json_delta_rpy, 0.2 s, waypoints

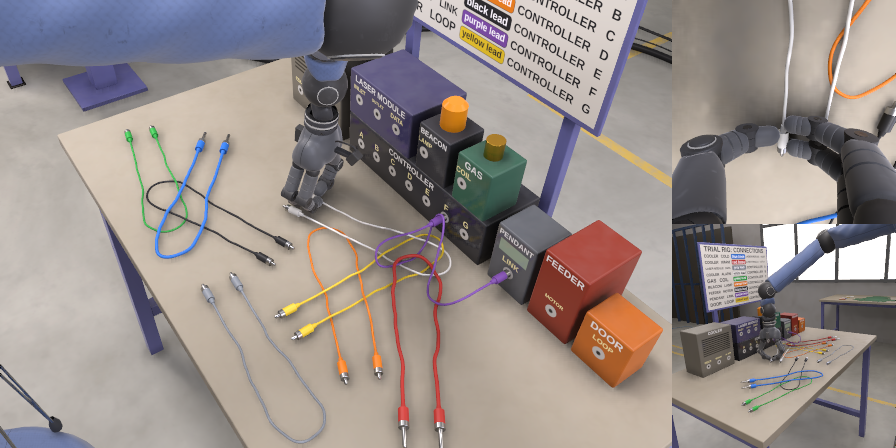R 773 -264 6, -5 8 -100, -99 -14 4, 6, tips 0 -17 159, 15 9 160, -15 14 160. Base. Camera 93 -925 874, 53 47 -70, 66 -75 0

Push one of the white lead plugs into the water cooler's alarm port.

{"arm": {"position": {"x": 0.1, "y": 0.1, "z": -0.3}, "grip": 0.00, "thumb": {"thumb_x": 0.0, "thumb_y": 4.0, "thumb_z": -1.9}, "index": {"index_x": 0.0, "index_y": -0.5, "index_z": -1.8}, "middle": {"middle_x": 0.0, "middle_y": -3.9, "middle_z": -0.9}}}
